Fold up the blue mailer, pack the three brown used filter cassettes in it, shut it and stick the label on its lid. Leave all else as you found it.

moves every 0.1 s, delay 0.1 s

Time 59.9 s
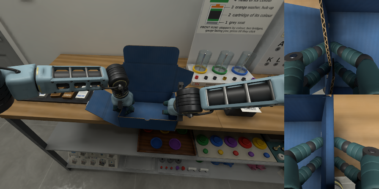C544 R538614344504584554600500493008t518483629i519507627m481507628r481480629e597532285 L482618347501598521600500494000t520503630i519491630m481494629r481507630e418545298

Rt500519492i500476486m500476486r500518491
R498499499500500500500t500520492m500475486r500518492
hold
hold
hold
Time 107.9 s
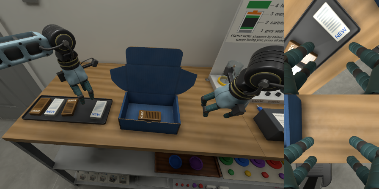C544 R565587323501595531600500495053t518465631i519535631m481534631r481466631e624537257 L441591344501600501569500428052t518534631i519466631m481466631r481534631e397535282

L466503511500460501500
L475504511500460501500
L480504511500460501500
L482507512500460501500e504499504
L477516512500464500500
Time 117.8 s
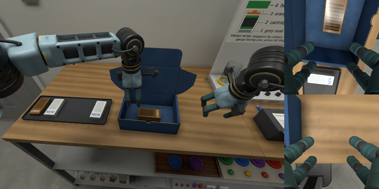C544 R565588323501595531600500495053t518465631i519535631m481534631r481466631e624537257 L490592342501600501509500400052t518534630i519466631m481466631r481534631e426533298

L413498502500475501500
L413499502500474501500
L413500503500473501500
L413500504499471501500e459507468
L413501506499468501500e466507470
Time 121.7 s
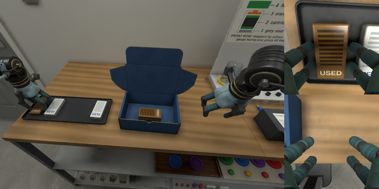C544 R565587323501595531600500495053t518465631i519535631m481534631r481466631e624537257 L380620352500600500600500498052t518534630i519466631m481466631r481534631e392549278

hold
Lt500495500i500505500m500505500r500495500
hold
Li500505500m500505500
hold
Lt500493499i500511498m500511498r500489498
Lt500488498i500519496m500519496r500481496
L501491499t500487498i500521495m500521495r500479495
L501476499t500488497
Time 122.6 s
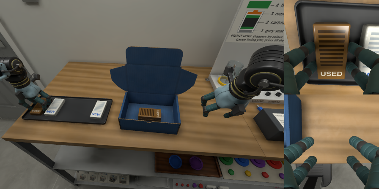C544 R565587323501595531600500495053t518465631i519535631m481534631r481466631e624537257 L380620352500600500600500498045t518530631i519469631m481469631r481531631e392549278

L506457498
L515441496
L530436492500506500500
L547441489500515500500
L560455487500525500500e498481493
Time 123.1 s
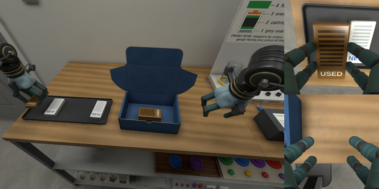C544 R565587323501595531600500495053t518465631i519535631m481534631r481466631e624537257 L384604352500600501600500497044t518530630i519469631m481469631r481530631e390543275

L567472486499533500500
L569485486499537500500
L570492485499539500500
L572495485499540500500
L576496486499540499500
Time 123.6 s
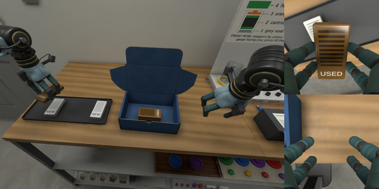C544 R565587323501595531600500495053t518465631i519535631m481534631r481466631e624537257 L411592347499600501588501452044t518530630i519469631m481469631r481530631e390538273

L580497487499539499500
L582498488500537499500e523490524
L583498489500534499500e529487527
L583499490500531499500
L582500491499528499500
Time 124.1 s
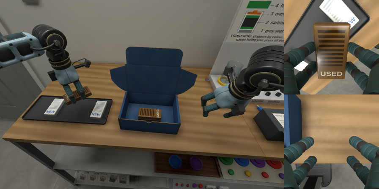C544 R565587323501595531600500495053t518465631i519535631m481534631r481466631e624537257 L439591344499600501557501418044t518530630i519469631m481469631r481530631e396535280

L581501493500525499500
L581501494500523499500
L580501495500521499500
L580501495500521499500e557497527
L580501495500520499500e560498523
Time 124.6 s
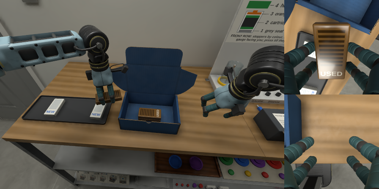C544 R565588323501595531600500495053t518465631i519535631m481534631r481466631e624537257 L471592342499600500525501403044t518530630i519469631m481469631r481530631e412532292

L580502494500520499500e563502520
L579503494500520499500e566505516
L570512495500518499500e560511512
L552527496500514499500e545516508
L532540497
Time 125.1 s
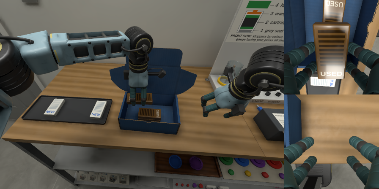C544 R565588323501595531600500495053t518465631i519535631m481534631r481466631e623537257 L504594341499600500496500400044t518530630i519469631m481469631r481530631e440534301

L515545497
L506541498
L501533498
L500522498
hold
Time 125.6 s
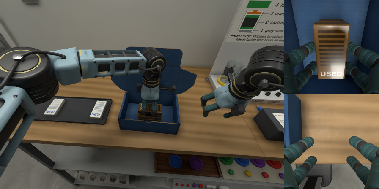C544 R565587323501595531600500495053t518465631i519535631m481534631r481466631e624537257 L510608341500600500491500400044t518530630i519469631m481469631r481530631e444540303

hold
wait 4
L498500500
hold
hold
hold
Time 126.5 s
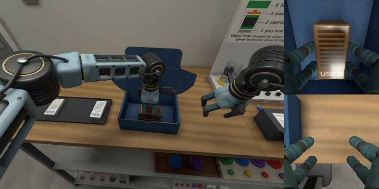C544 R565587323501595531600500495053t518465631i519535631m481534631r481466631e623537257 L510611341500600500491500400044t518530630i519469631m481469631r481530631e444542303

Lt500491499i500515497m500515497r500485497
Lt500497499i500505499m500505499r500495499
Lt500501500i500499500m500499500r500501500
Lt500503500i500497500m500497500r500503500
Li500497500m500497500
hold
L499496499r500501500
L499481499t500501500r500501500
L498462498
L495448495501495498500r500501500
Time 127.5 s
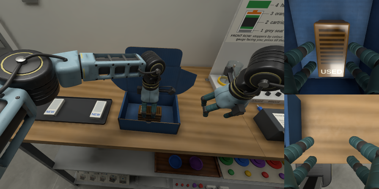C544 R565588323501595531600500495053t518465631i519535631m481534631r481466631e623537257 L510609341500600500491500400052t518534630i519466631m481466631r481533631e444541303

L491444489502488497500
L485455482503478496500t500501501e473472491
L480469476504470495500
L476481473504464494500
L472487473505461494500
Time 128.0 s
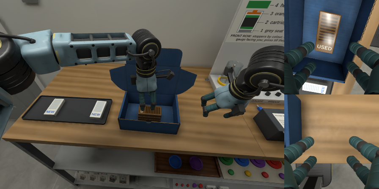C544 R565588323501595531600500495053t518465631i519535631m481534631r481466631e623537257 L504590335505600506521505402053t518535631i519466631m481466631r481534631e432529299

L466490476505460493500
L459493481505460493500
L450496487504460493500
L443498493504460493500e449496472
L437499497504460494500
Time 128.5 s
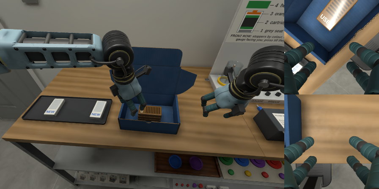C544 R565588323501595531600500495053t518465631i519535631m481534631r481466631e624537257 L491587328508598516565507424053t518535631i519466631m481466631r481534631e417526292

L435500500505460494500
L433500501505461494500
L434501501505461494500
L437501501505463494500
L444500500504466495500
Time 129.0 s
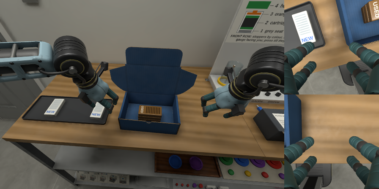C544 R565588323501595531600500495053t518465631i519535631m481534631r481466631e624537257 L465587328506596527595503469053t518535631i519466631m481466631r481534631e397528278

L460501500503476497500
hold
hold
hold
hold
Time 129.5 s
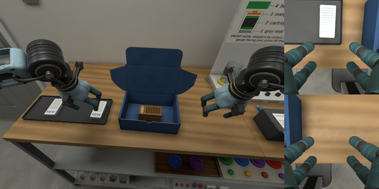C544 R565588323501595531600500495053t518465631i519535631m481534631r481466631e624537257 L453588329502595531600500495053t518535631i519466631m481466631r481534631e388534269

hold
R500489506501487501500t500512500i500488500m500488500r500512500 L501490507501514499500t500488500i500512500m500512500r500488500
R500479513502473501500 L502480516502528498500e499498497
R501471520503462502500t500511500i500488500m500489500r500511500 L504472523503539498500t500489499i500511500m500511500r500489500
R501469522504458502500t500506499i500490498m500490498r500510498 L504469526503543497500i500507499m500507499r500494499
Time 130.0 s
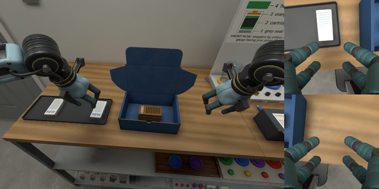C544 R565583326494595532599501517032t518477631i519524631m481524631r481476631e624537257 L453583333510595531596499472031t518524631i519476631m481476631r481524631e388533268

R501468523504457503500t500502500i500497500m500497500r500503500 L505468527503545497500i500503500m500503500r500497500
R501468523504456503500t500506498i500490497m500489497r500511497e496495506 L505468527504545497500t500495499i500507498m500507498r500493498
R500468523504456503500t500499500i500501500m500501500r500499500 L505468527504546496500t500501500i500500501m500501500r500501500
R500468524505456503500t500499501i500502501m500503501r500497501 L505469528504546496500t500501501i500499501r500501501
R498472529505456503500 L507472532504546496500i500498501m500498501r500502501e525493528
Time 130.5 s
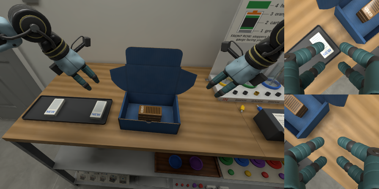C544 R565571335474593526576503565021t518480630i519518630m481517630r481483630e623535258 L455572342529593523567497426024t518520630i519480631m481481630r481520630e390532271

R497479536504457503500 L510478537504544497500
R495491544504463502500r500499500 L515489544504540497500m500499500
R492504547503470502500 L518502547503533497500m500499500
R489517539503480501500 L520516539503523498500
R486526526502488501500 L520526526502514499500
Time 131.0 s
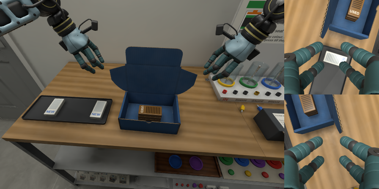C544 R562566350460591512533502594026t518479631i519521631m481521631r481479631e613534272 L460566358542591506517498401026t518522631i519479631m481479631r481521631e403531285

R484531514 L519531512
R485530506e493508510 L517531503
R489522502 L512523500
R494512501
hold
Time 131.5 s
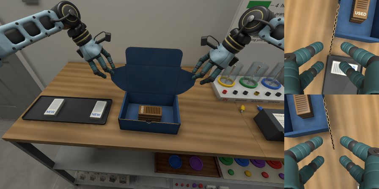C544 R557577356459590511526501597026t518479631i519521631m481521631r481479631e608537279 L467578363542591503508500400026t518522631i519479631m481479631r481521631e411536292

R499501499
hold
hold
hold
R500500499t500505500i500495500m500494500r500505500 Lt500494500i500506500m500505500r500495500
R500501499 L499501499
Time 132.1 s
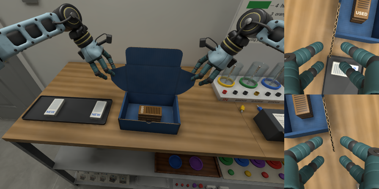C544 R557578356459590511526500597026t518479631i519521631m481521631r481479631e608537279 L467578363542591503509500400026t518522631i519479631m481479631r481521631e411536292

R500502499t500505500i500495500m500494500r500505500 Lt500494500i500506500m500505500r500495500
Rt500505500i500495500m500494500r500505500 L500502499t500494500i500506500m500505500r500495500
R500502498t500505500i500495500m500494500r500505500 L500502498t500494500i500506500m500505500r500495500
Rt500505500i500495500m500494500r500505500 L500502498t500494500i500506500m500505500r500495500
R500502499t500505500i500495500m500494500r500505500 Lt500494500i500506500m500505500r500495500
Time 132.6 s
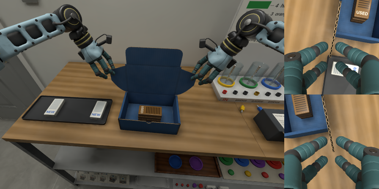C544 R557579356459590511526500597011t518487631i519514631m481513631r481486631e608538279 L467579364542591503509500400008t518512632i519488631m481486631r481514631e411536292

R500502499t500505500i500495500m500494500r500505500 L500501498t500494500i500506500m500505500r500495500
R499502497500504500500t500505500i500495500m500495500r500505500 L500502497500496500500t500499499i500501499m500505500r500495500
R498502494500509500500t500503500i500495500r500505500 L501502494499491499500m500505500r500495500
R496502489499520501500t500504498i500494497m500494497r500505498 L502503489498481499500t500494498i500508497m500505498r500495498
R493502484498529502500t500511494i500482490m500482490r500516491 L503502484498471498500t500486494i500520490m500515491r500485491e479493484
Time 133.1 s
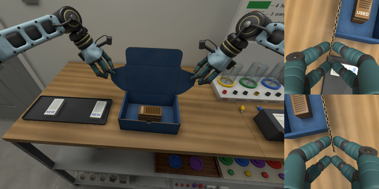C544 R557580355459590512530500596000t518493632i519509632m481506632r481492631e609538278 L467579363542591505512500401001t518508631i519491632m481493631r481507631e410536292

R492502481497536503500t500518490i500472482m500473482r500526483 L503502480497464498500t500480489i500530482m500525483r500475483e477490480
R490502479497538504500t500519489i500469480m500471480r500528481 L505502478497461497500t500479488i500533479m500527482r500473482
R487503478496539505500m500471480 L507503476495461495500
R484503477495539507500 L510504474494462494500t501481489
R480504475494538509500e507492487 L514505471493462492500
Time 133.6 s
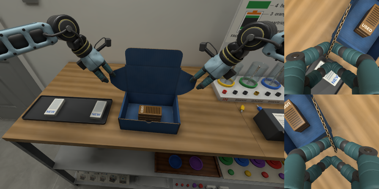C544 R553580348466589528572506569000t518495630i519508631m481504631r481494630e616536269 L469580356539589522559494419000t517505630i519492631m481495630r481505630e399532283

R477506474494537511500 L517506469492463491500
R473508475494534512500 L521508470491466490500
R471509477494532512500 L523510472491468489500
R469510480495529513500 L525511475492471489500e502492498
R469512482495527513500 L526512476492473488500e504492500
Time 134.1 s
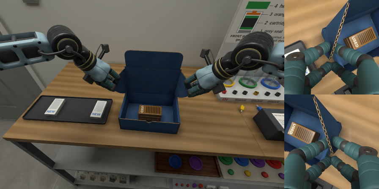C544 R545582340469587538593520530000t518494630i519507630m481504631r481494630e618534267 L476581346537587532586480453000t518505630i519492631m481495630r481505630e397530280

R471515482494521514500 L525515477491479488500
R474518482494515514500 L522519477491485487500
R482523481495508513500i499472482 L514524478492492488500
R489527480497502510500 L506528478495498490500
R496530481502499506500 L500530480500501494500t500478487i500530481
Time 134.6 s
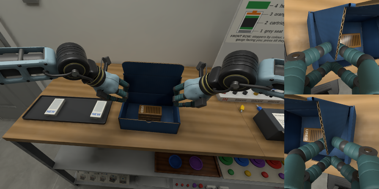C544 R535587332465584541592538501000t519493631i519506630m481504631r481494630e618535268 L485587337542584534591462482000t519507631i519494630m481495630r481505630e397529279

R499530482506497503500 L496531482505503497500
R500522487 L497523487
R500513492 L498513492504502499500
R500505496501499500500
Ri499474484
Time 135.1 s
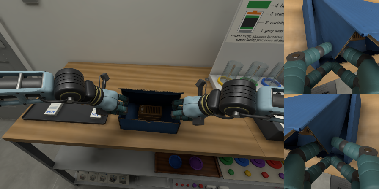C544 R534597326460580545590543505000t519493631i519506629m481504631r481494630e621540263 L484597330547580537588458479000t519507631i519494630m481495630r481505630e392535276

hold
hold
R499500498t500511495i500486493m500484492r500515492 Li500529482
R499499497t500499500i500499500m500501500r500501500
Rt500498500i500502500m500502500r500498500
R499499497t500496500i500504500m500504500r500496500
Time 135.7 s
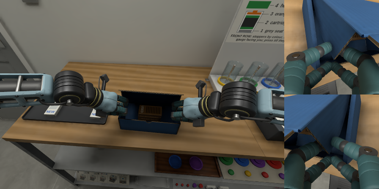C544 R534597325460580545590542505000t519492631i519506630m481505631r481493631e622540263 L484597330547580537588458478000t519507631i519494630m481495630r481505630e392535275

R499499496t500491499i500511500m500511499r500490499
R499498493t500488500i500516501m500513500r500488500e502497497
R499496482t500492500i500516501m500511500e504497492
R502493472i500513500r500494501
R521491468i500505500m500503500
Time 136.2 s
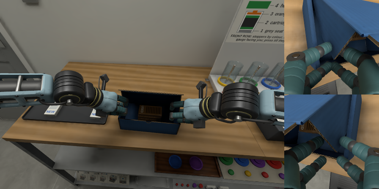C544 R534597323460580544590543505026t519480631i519522631m481518631r481482631e622540262 L484597330547580537588458478000t519507631i519494630m481495630r481505630e392535275

R540487472499503500500i500497500
R546475484495513502500i500494501
R540462495491524503500 Lt499477487i501528483
R525450506488534504500i500497500
R512444512486539505500e489468518
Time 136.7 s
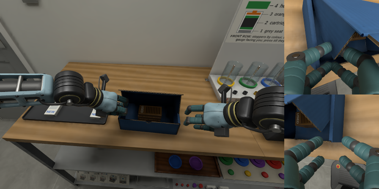C544 R547588315465581546589545489027t519479631i519522631m481521631r481480631e629543246 L484597330547580537588458478000t519507631i519494630m481495630r481505630e391535276

R500444516485542505500
R492446518485543506500
R482454520485543505500
R472461523485543505500
R463469525485543505500e444453548
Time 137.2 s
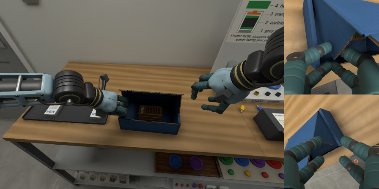C544 R548569321483588543567543440026t519479631i519521631m481521631r481480631e622529257 L484597330547580537588458478000t519507631i519494630m481495630r481505630e392535276

R457473527486543505500
R454476528486543505500
R453479528487542505500 Lt500476486i501528483
R452490522489536505500 Li501528484
R452503514492528504500 Li501528484
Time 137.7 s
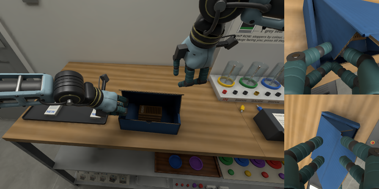C544 R532558332499596528517528406026t519479631i519521631m481521631r481480631e597513275 L484597330547580537588458478000t519507631i519494630m481495630r481505630e392535276

R458516504495518503500 Li501528484
R466524497 Li501528484
R478524493 Li501527484
R488521492 Li501527484
R496514494 Li501527484
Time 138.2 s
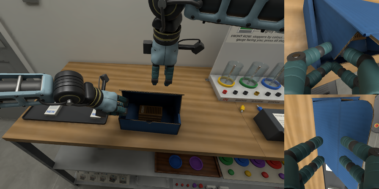C544 R516563334503598520491520403026t519479631i519521631m481521631r481480631e580512283 L484597330547580537588458478000t519507632i519494630m481495630r481505630e392535275

Li501527484
Li501527484
Li502527484
Li502527484
Li502527484
R501500498t500505500i500495500m500495500r500505500 Lt500487493i501515493m500514492r500486492
R501500497 L501501498t500499500i500499500m500501500r500501500
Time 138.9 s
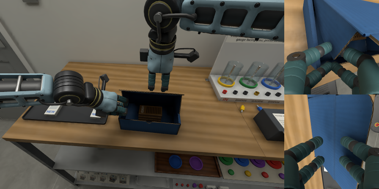C544 R515566333502598520491521403026t519479631i519521631m481521631r481480631e580513283 L484597330547580537588458478000t519507632i519494630m481495630r481505630e392535275

R500501495t500505500m500495500r500505500 Lt500502500i500498500m500498500r500502500
R500501495t500505500i500495500m500495500r500505500 L501500497t500504500i500496500m500496500r500504500
R500501494t500505500i500495500m500495500r500505500 L501499496t500510499i500490500m500490500r500509500
R501501494t500505500i500495500m500495500r500505500 L501498494t500513499i500485500m500488501r500512501
R501501494t500505500i500495500m500495500r500505500 L499496486t500509500i500485500m500489501
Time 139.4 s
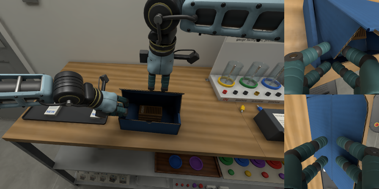C544 R515567331502598520491521403011t519487631i519514631m481514631r481487631e581513283 L484597329548580537588458478008t519513632i519489631m481490630r481510630e392535275

R501502494t500505500i500496500m500495500r500505500 L497493474t500504500i500488500r500506501e491499487
R500502494t500505500i500496500m500495500r500505500 L482491472i500496500r500503500
R500502494t500504500i500496500m500495500r500505500 L460490480499500500500i500502500r500502500
R500501494i500496501m500496500 L447492504497501501500i500505500
R499501494t500504498i500496499m500495498r500505498 L450494535494502502500t500499500
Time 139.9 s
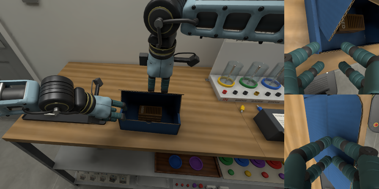C544 R514568329502598520491521403000t519494632i519508631m481507631r481493632e581513283 L479595322547580537588458478031t519522631i519475631m481480631r481520631e386538267

R499505492501500500500t500505498i500495498m500494497r500507497 L463496562491502504500
R500511488503500500500e503497496 L477496580489503505500
R501518483505500500500t500505498m500494497e505496494 L492497586489502506500
R500522478507500499500m500494498 L506499586489502505500
R499525476508500499500t500504498 L526504577490502505500
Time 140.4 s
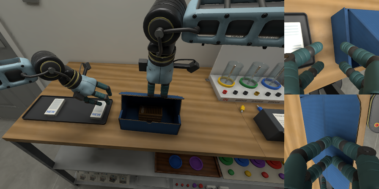C544 R514571325502597524491524403000t519495631i519507631m481506631r481494632e583511281 L464593347544587524590460481026t519521631i519479631m481479631r481521631e394536277

R499527477509500499500i500496498m500495498 L549511564492501504500
R499528479510500499500r500506497 L567517551494500503500
R500528481511500499500i500497498 L578520541495499503500
R500516488t500503498 L583522529496499503500
R501495499502499500500r500505497 L585525514497499502500
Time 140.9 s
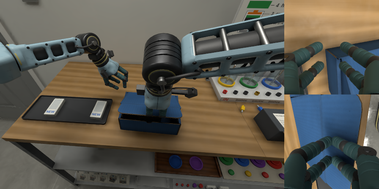C544 R514581318504593536491536407000t519495631i519507631m481506631r481494631e583510279 L480598370540591512591462484026t519521631i519479631m481479631r481521631e419538297

R502476510496500501500 L581525499498499501500
R502465517493500501500m500496498 L571523489
R502461520492500501500r500505498 L553518486
R502460522492500501500 L531511489
R502460523493500501500
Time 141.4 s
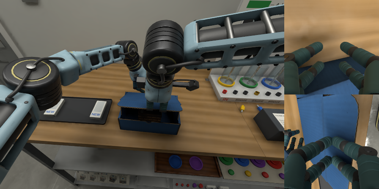C544 R514574321504594533491533406000t519495631i519507631m481506631r481493631e583510279 L509607372538592509592463487026t519521631i519479631m481479631r481521631e445546303

R502461523494500501500i500497498m500496498 L504501497
R501462515502500500500t500502499
R500463501515500498500e500481483
R498467485525500497500
R497476474527500497500i500497499
